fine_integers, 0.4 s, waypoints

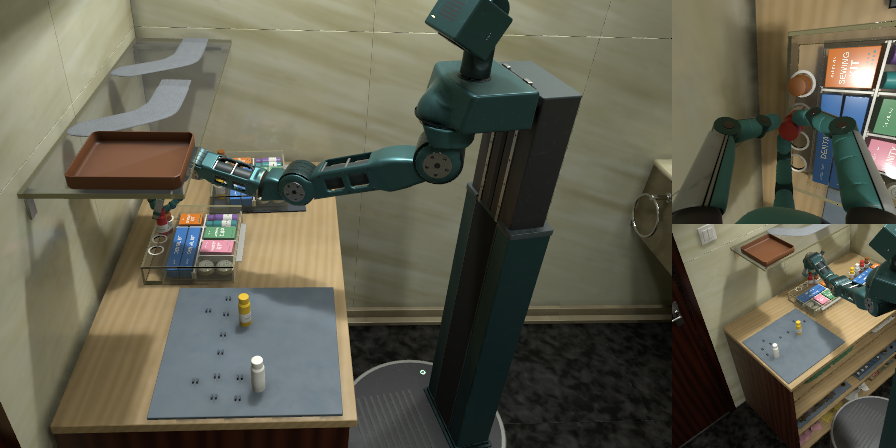R 714 -370 124, 30 -25 -92, -69 61 -39, 20, tips 0 -13 149, 18 10 152, -18 11 152. Base. Camera 592 1033 1014, -22 -79 -57, -97 24 4
71401,-36994,12405,-12085,26573,-5310,2000,0,-1346,14939,1770,1022,15162,-1819,1050,15151,0,0,0

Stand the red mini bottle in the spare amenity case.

71375,-36989,11290,-12086,26581,-5308,526,0,-1331,14933,926,512,14770,-1005,600,14783,4,0,0
